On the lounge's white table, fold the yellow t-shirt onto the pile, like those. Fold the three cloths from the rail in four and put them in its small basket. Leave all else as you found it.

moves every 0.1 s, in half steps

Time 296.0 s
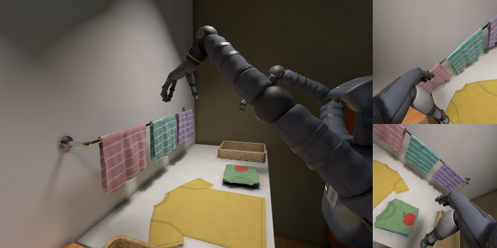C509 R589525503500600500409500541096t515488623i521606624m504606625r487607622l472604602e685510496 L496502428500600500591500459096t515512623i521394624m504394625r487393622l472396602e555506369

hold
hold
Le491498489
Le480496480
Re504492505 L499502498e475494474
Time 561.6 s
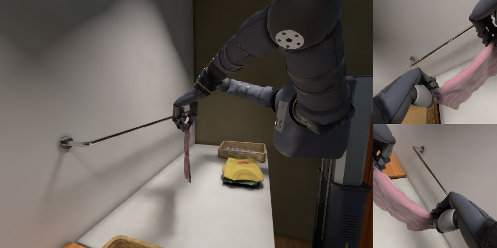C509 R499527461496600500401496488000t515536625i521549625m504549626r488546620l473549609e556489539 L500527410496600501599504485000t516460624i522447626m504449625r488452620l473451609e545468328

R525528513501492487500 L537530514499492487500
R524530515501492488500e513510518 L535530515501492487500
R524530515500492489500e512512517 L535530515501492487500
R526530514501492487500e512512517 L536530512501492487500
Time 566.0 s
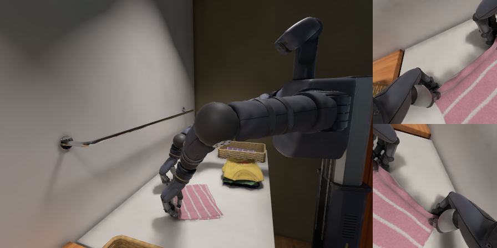C509 R479610466522597504408522469000t515536625i521549625m504549626r488546620l473549609e547533524 L487610417522597504597478505000t516459624i523447626m504449625r488452620l473451609e516514349

R484510498 L486512498
R494506501 L493504499
L498500501
hold
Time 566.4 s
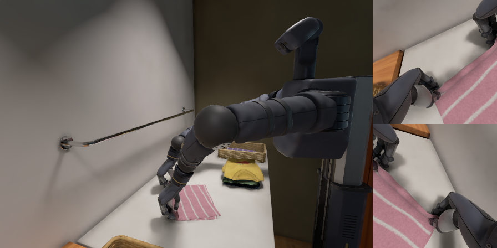C509 R476612466521598504407521469000t515536625i521549625m504549626r488546620l473549609e546535522 L485612416521598504598479505000t516459624i523447626m504449625r488452620l473451609e516515350

hold
R496498500499502503500t502520492i499489495m501495497r499502500l500501501 L497500499500500504500t501484494i498511496m500503499r500499500l500499500
R493498499498502505500t501513496i499497498m501500498r499505501l499505501 L496498500499500507500t500492497i498505497m500499499r500495501l499495501
R493498499499500507500t500501499i499504499m500509500r499513501l499512501 L493498499499500507500t499504500i498495499m500492500r500489501l499489501
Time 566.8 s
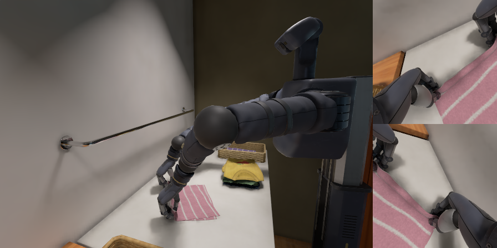C509 R475612466518598503407518469000t515537624i522550626m504551625r488549621l472551610e547535523 L484612416518598503598482505000t516459624i522446626m504448624r488449621l473448609e516515350

R495498498499500507500t500502500i499506500m500506500r500509501l500506500 L493498499t499505501i499496500m500494501r500491501l499491500
R493498499501500506500t500492500i500514500m500513500r500509500l500510500e497492499 L493498499498500505500t499512501i499490500m500488501r500489501l500491500
R493498499501502506500t501495501i500511500m500506500r500505500l501505499 L493498499499500507500t499508501i500494500m500495501r500495500l500494500
R493498499499502507500t500491500i500511500m500509500r500509500l500509499 L496500500499502507500t500509500i500492500m500492500r500492500l500492500
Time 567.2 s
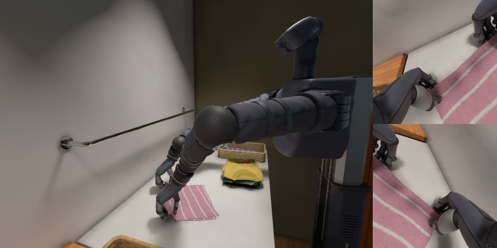C509 R474611465514599503406514470015t515532624i521563625m504562625r487560621l473562609e546534523 L482611416513599502599486505016t515469624i521438625m504438625r488438621l472438609e516515350

R495500498498500505500t500497500i500502500m500502500r500505501l500505500 L495500498501502506500t500503500i500498500m500498500r500497500l500495500
R493498499498500505500t500493500i500505500m500507500r500508501l500509500 L493498499501500506500t500506500i500494500m500494500r500493500l500492500
R493498499499500507500t500496500i500502500m500503500r500504500l500505500 L493498499499500507500t500503500i500497500m500497500r500497500l500496500
R493498499499502507500t500493500i500507500m500507500r500507500l500507500 L493498499498500505500t500507500i500493500m500493500r500493500l500493500
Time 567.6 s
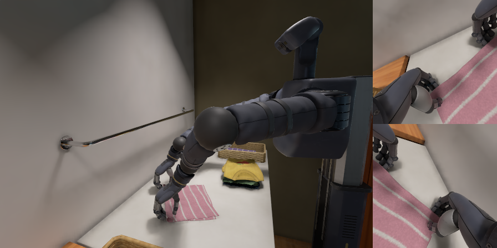C509 R472611465509600501405509470026t515526624i521567625m504568625r487568622l473570609e547534523 L481611416509600502600491504027t515474624i521432625m504432625r488432621l472430609e516516350

R493498499499502507500t500495500r500505500 L493498499498502505500
R486494498499502507500 L486494498499502507500
R481486498499502507500 L481486498500504509500
R486468498499506507500 L483468497500508509500e507496481
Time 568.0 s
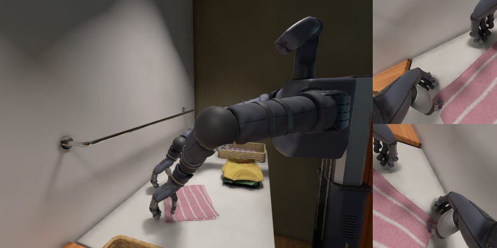C509 R469609465504600500404504472035t515522624i521572625m504572625r487572622l473574609e547535523 L477609415504600501600496502035t515478624i521428625m504428625r488427622l472426609e516516350

R497450499500510509500 L490450498499514507500e511488471
R512446501501514506500 L497446499500520504500e511478471
R521454503500518504500t500499500m500501500r500501500l500501500 L501454502500524504500i500499500m500499500l500499500e510472474
R528468503498524501500e504492514 L500468504501528502500e510476478
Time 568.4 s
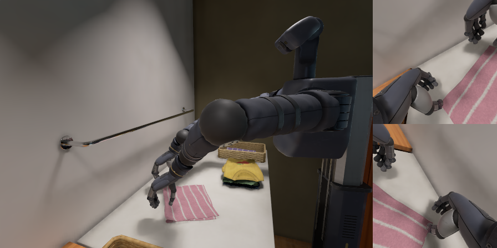C509 R471599465499600500401499483035t515522624i521572625m504572625r487573622l473574609e548531527 L476599415500600500599500486036t515479624i521428625m504427625r488427622l472425609e519512344

R533480500497528499500t500498500i500501500m500501500r500501500l500502500e507496515 L496480506502532499500t500501500r500499500l500498500e509480481
R543488498499528498500r500501500 L497486508502534499500l500499500e508482483
R551488497500528500500i500501500m500501500r500501500 L496484511502534499500t500501500i500499500m500499500r500499500l500499500e507482490
R557486496498528501500i500501500 L496486515502532499500
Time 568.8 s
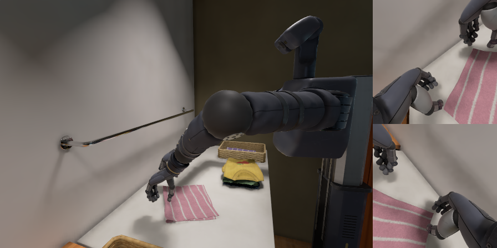C509 R481596464499600499400499504038t515520624i521573625m504573625r487574622l473576609e549530530 L476596417501600501593500462038t515479624i521427625m504427626r488426622l473424609e520507341

R564490495498528501500t500499500i500501500m500501500r500501500l500501500 L496488515502532499500t500502500i500499500m500499500r500499500l500499500
R562484496498528501500 L495484518502532499500e502498495
R564492491499528498500t500499500i500501500m500501500r500501500l500501500 L498492516502534499500i500499500m500499500r500499500l500499500e503504492
R560494488499528498500 L498494516503534501500r500499500l500499500e500498500
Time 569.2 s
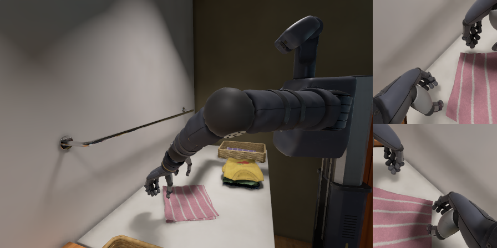C509 R494593463498600498403499525040t514520624i521574625m504574625r487575622l473577609e551532532 L475593421502600502581500441040t515481624i521426625m504426626r488425622l473423609e521506340

R557496485499528498500t500499500i500501500m500501500r500501500l500501500 L499496518502534499500i500499500m500499500r500499500l500499500e499496503
R546496486500530500500 L503494521502534499500e498498505
R541500484500530500500t501498500i500501500m500501500r500501500l500501500 L506500519502534499500t500501500i500499500m500499500r500499500l500499500e495504509
R537502481500528500500 L506502519502534499500e495506509
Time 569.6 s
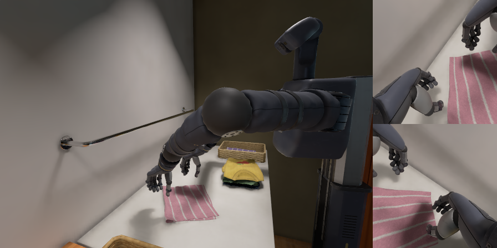C509 R504592460497600497411499546042t515518624i521575625m504575625r487576622l473578609e550536529 L476593425503600503564500423042t514481624i521425626m504425626r488424622l473422609e520506341

R535504480498528501500i500501500m500501500r500501500l500501500 L507504521502534499500t500502500i500499500m500499500r500499500l500499500e496516506
R535510480500530500500t500499500 L511508524499534498500
R531510481501530502500i500501500m500501500r500501500l500501500 L512510525499534498500i500499500m500499500r500499500l500499500
R530512480501530502500 L511512528502536499500
